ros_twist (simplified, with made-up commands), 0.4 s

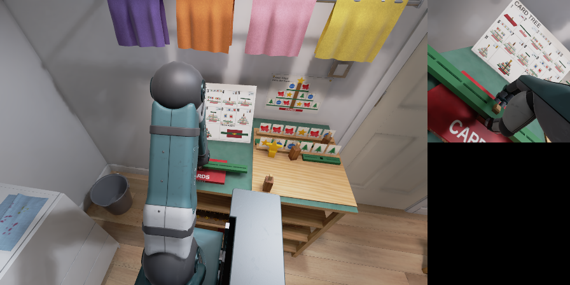R 108 -453 905, 4 -4 -100, 2 -100 4, 29, tips 15 23 124, 21 66 125, 5 67 125. Base. Head -80 47. Camera -46 94 1650, 12 -67 -73, -98 -17 0

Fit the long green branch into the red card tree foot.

twist: {linear: {x: 0.000, y: -0.002, z: -0.015}, angular: {x: 0.00, y: 0.00, z: 0.00}}
gripper: {position: 0.014}
thumb: {thumb_x: 0.003, thumb_y: -0.012, thumb_z: 0.005}
index: {index_x: 0.001, index_y: 0.006, index_z: 0.003}
middle: {middle_x: -0.001, middle_y: 0.006, middle_z: 0.002}
cmd_vel: {linear: {x: 0.000, y: 0.000}, angular: {z: 0.000}}
head: {pan: 0.00, tilt: 0.00}
